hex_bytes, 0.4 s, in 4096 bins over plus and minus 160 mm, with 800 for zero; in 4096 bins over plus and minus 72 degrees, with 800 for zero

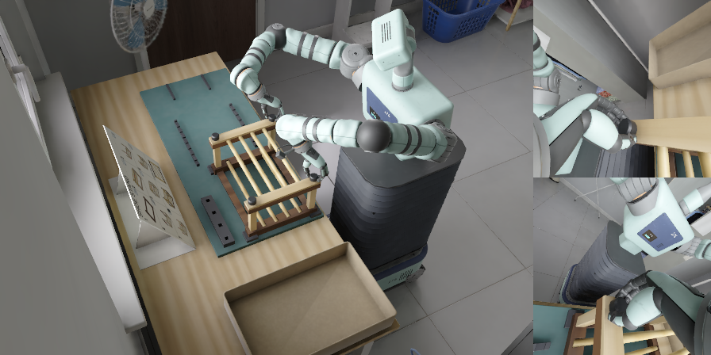R 38 1287 1371, 0 100 0, 99 0 -15, 20, tips 12 24 104, 18 56 105, 3 57 105. L 172 1287 1091, 0 100 1, -92 -1 40, 20, tips 13 -23 104, 17 -57 105, 3 -54 105. Base. Camera 1489, 1 76 64, 100 -1 0

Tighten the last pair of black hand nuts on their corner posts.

7FE809804802803D81EFD8008008008008008008008008008037F8802808800D84EEC800800800800800800800800800800800800
